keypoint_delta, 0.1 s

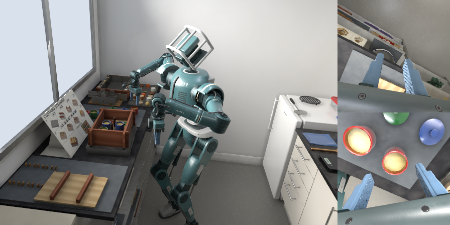R -203 916 2026, -1 100 0, -59 0 81, 73. L -11 752 1221, 0 100 0, 20 0 -98, 34. Base. Camera 1838, 3 44 90, 100 -6 0

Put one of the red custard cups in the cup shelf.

R501528502501500502501500502 L500500500 B500500500
